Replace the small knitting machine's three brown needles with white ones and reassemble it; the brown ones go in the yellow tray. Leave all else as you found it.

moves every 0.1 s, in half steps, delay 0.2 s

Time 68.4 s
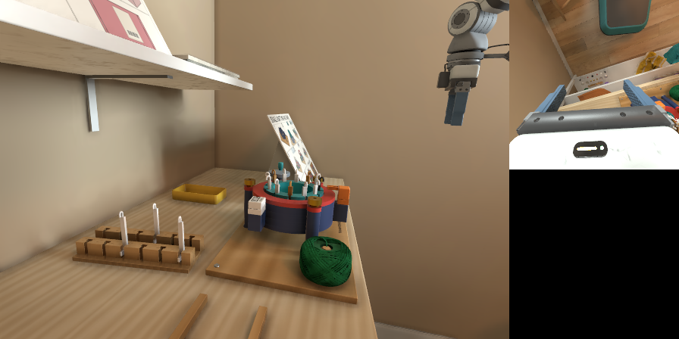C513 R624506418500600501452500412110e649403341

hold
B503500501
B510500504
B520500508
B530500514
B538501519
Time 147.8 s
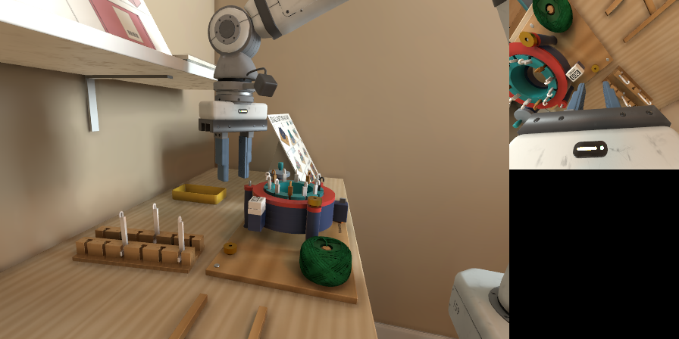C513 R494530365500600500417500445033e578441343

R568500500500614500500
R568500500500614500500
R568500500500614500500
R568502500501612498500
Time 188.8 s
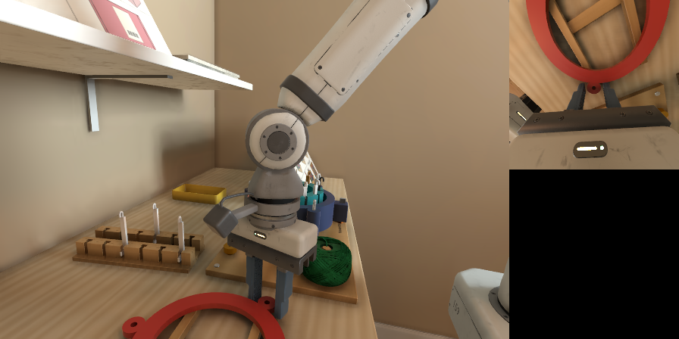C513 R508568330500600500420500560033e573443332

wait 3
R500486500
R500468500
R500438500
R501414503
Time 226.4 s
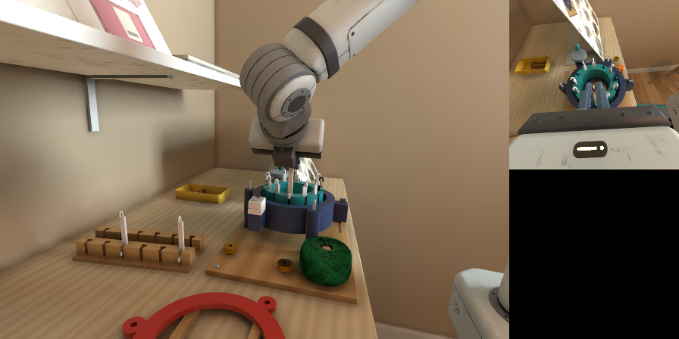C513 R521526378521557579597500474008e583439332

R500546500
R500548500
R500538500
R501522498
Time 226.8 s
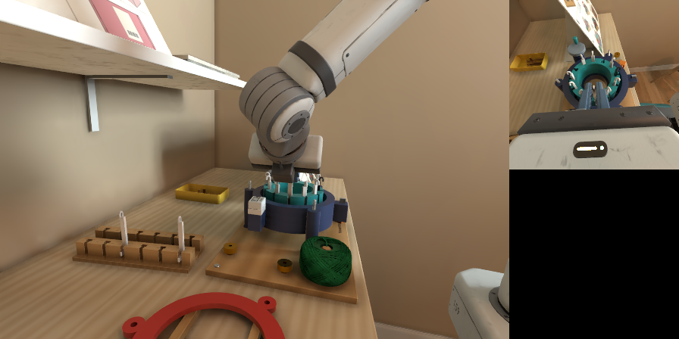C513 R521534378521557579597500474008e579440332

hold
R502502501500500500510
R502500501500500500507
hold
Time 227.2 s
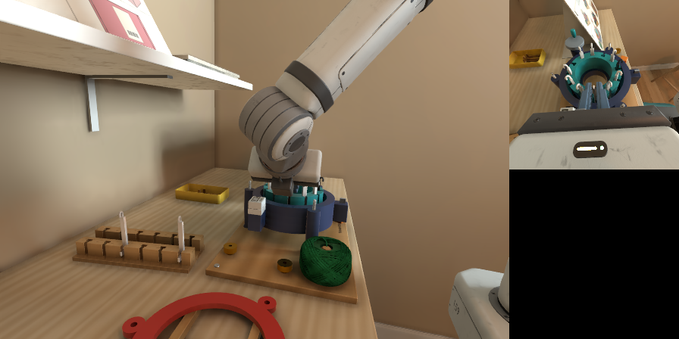C513 R521538378521557579597500474008e576442332

hold
hold
hold
hold
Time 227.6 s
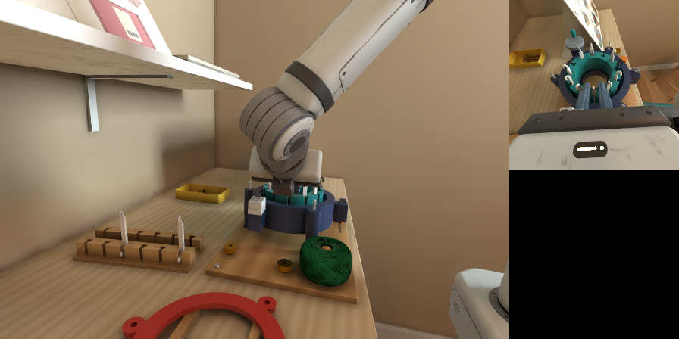C513 R521538378521557579597500474015e576442332

hold
R500486500
R500468500
R500440500499502502500
R499420497499504502500
R502422490497514501500
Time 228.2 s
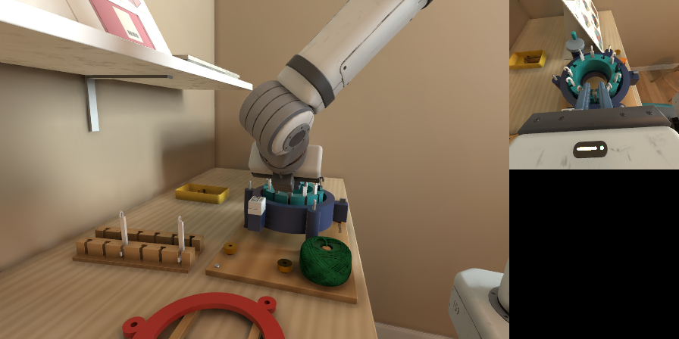C513 R521535378521557579597500474015e578441332

R505440480497528503505
R507472466494546504500
R508498453492564507500
R506522443493580510500
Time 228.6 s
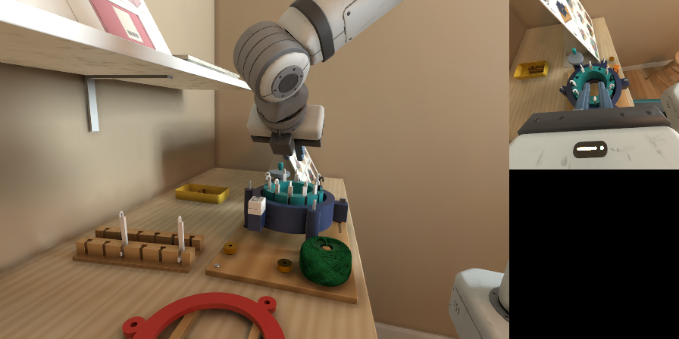C513 R522521376528559576593501464015e584439332

R501540439497592512500
R490560439501598507500
R480576443505602502500
R466584449505602498500
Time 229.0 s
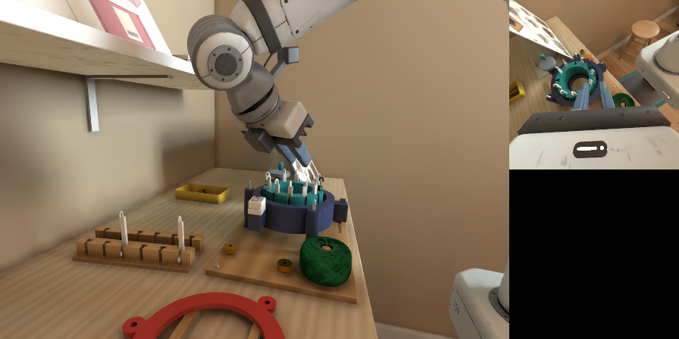C513 R523524365558565549562504422020e571444334

R455582458503604497500
R442568474502606496500
R428550489501610498500
R409526507499614502500
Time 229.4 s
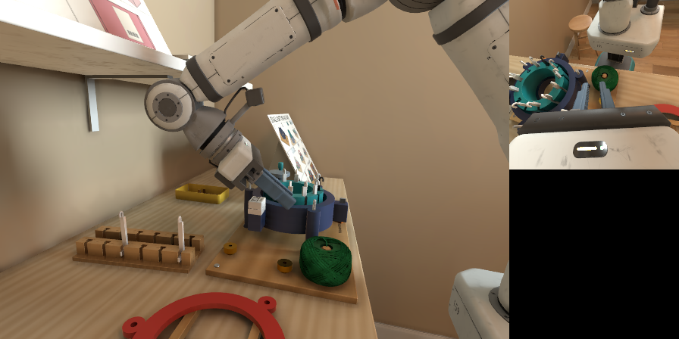C513 R516539354576564501495507400020e552457342

R395506523498616505500
R389492538497612507500
R391488543499606508500
R404488542500594509500
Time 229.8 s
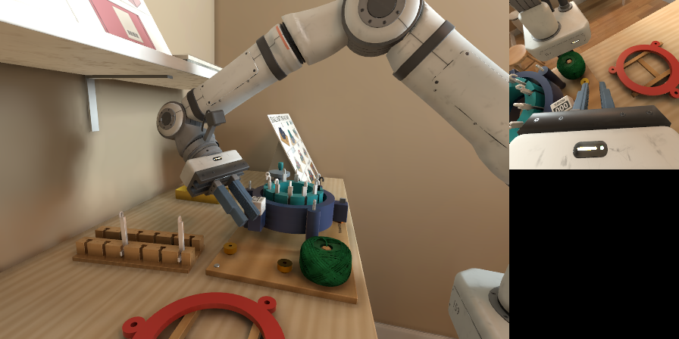C513 R498545354554564446426506433020e545468358

R419490538501578507500
R439492529502560505500
R455496521501542503500
R475498513501526503500
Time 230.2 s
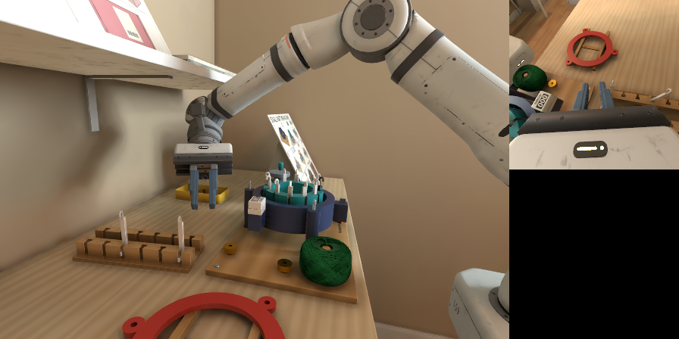C513 R479543362507565424400501492020e549467368

R488504508
hold
hold
hold
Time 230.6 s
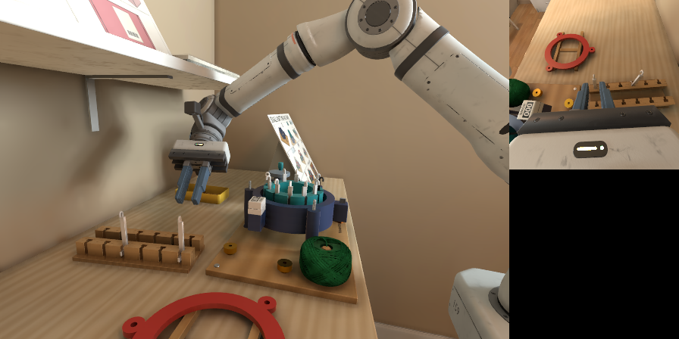C513 R472542365490565425401500513020e551466369

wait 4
R500506491
R498516479501500498500
R497526468
R496532465503500499500
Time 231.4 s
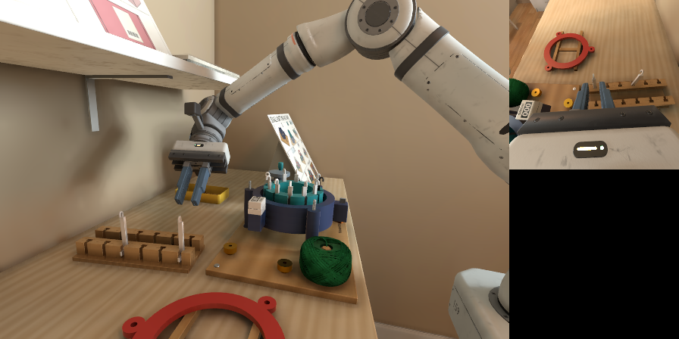C513 R472543365490565425401499513020e551466368

R497528468
R498522475
R499512487
R500504496
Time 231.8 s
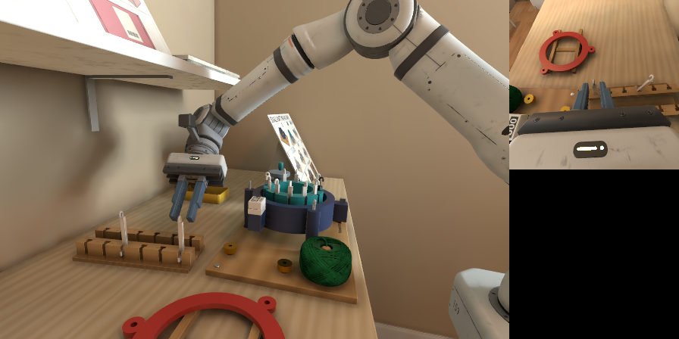C513 R471549358490566426401500513020e550466366

hold
R500498500500500500480
hold
hold
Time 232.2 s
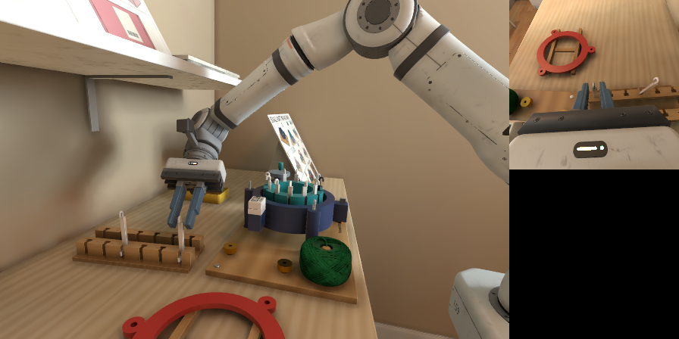C513 R471550356490566426401500513020e549466365

hold
hold
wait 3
R500486500
R500470500
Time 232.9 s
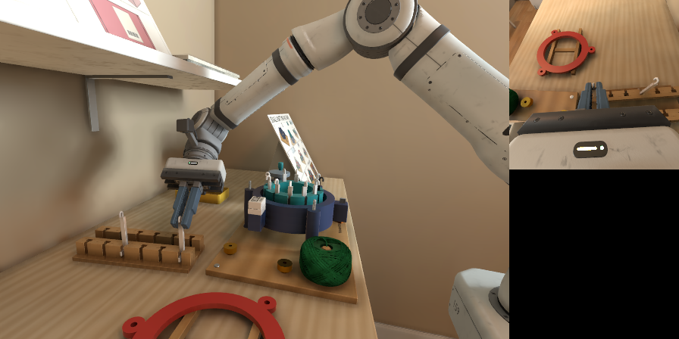C513 R471550356490566426401500513008e549466365

R500458500
R504456500499498502500
R519468497498492504500
R538480493499486506500
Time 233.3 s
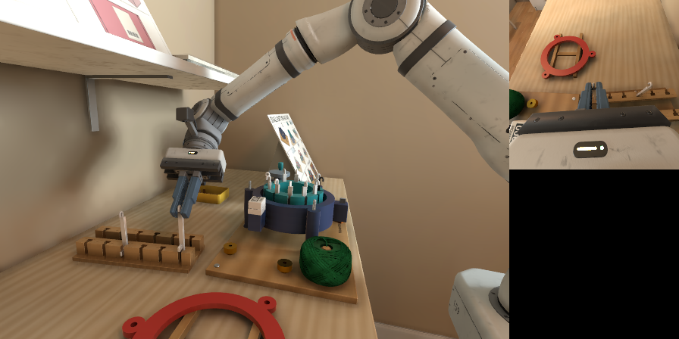C513 R471544356490566426401500513008e551464364

R564482489500478509500
R587476487499468513500
R610470486495458515500
R625468486494448517500
